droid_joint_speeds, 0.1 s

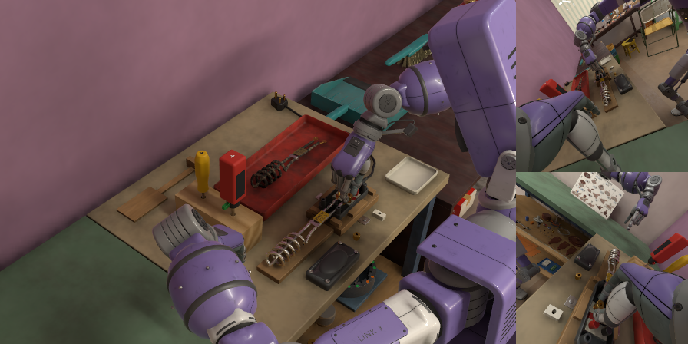R joints 126 51 -103 109 115 -51 -44, 456 -93 904, 0 0 -100, 0 100 0, 7, tips 14 32 124, 16 63 125, 7 44 64, -10 43 57. L joints 114 82 -75 102 122 -78 -58, 435 324 984, 1 0 -100, -23 97 0, 66, tips 15 8 124, 16 -102 125, 6 -43 74, -10 -40 66. Torso joints 372. Base. Camera -154 909 1926, 51 -57 -64, -74 -68 2

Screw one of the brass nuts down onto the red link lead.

[-0.26, -0.54, 0.29, -0.83, 0.56, -1.26, -1.89, 0.91, 0.000, 0.000, 0.000, 0.000, 0.000, 0.000, 0.000, 0.000, 0.000, 0.000, 0.000, 0.000, -0.02, 0.00, -0.02, 0.01, -0.01, 0.03, -0.01, 0.32, 0.000, 0.000, 0.000, 0.000, 0.000, 0.000, 0.000, 0.000, 0.000, 0.000, 0.000, 0.000, 0.011, 0.000, 0.000, 0.00]
